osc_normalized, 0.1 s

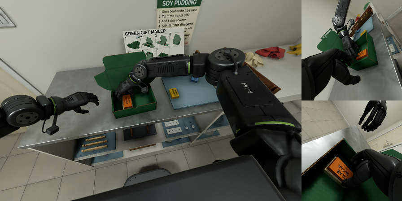R 529 38 78, 17 1 -98, -6 100 0, 57, tips 12 4 105, 18 74 106, 3 74 106, -10 74 102, -23 76 91. L 447 188 138, 29 -14 -95, -47 84 -27, 40, tips 13 -13 104, 18 -65 105, 3 -65 105, -10 -66 102, -23 -67 92. Base. Head -12 52. Camera 128 -14 535, 60 -13 -79, -21 -98 0

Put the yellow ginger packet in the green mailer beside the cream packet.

[0.000, -0.145, 0.040, 0.001, -0.002, -0.016, -0.47, 0.000, 0.000, 0.000, 0.000, 0.000, 0.000, 0.000, 0.000, 0.000, 0.000, 0.000, 0.000, 0.000, 0.000, 0.000, 0.000, 0.000, 0.000, 0.000, 0.000, 0.000, 0.01, 0.000, 0.000, 0.000, 0.000, 0.000, 0.000, 0.000, 0.000, 0.000, 0.000, 0.000, 0.000, 0.000, 0.000, 0.000, 0.000, 0.000, 0.000, 0.000, 0.000]
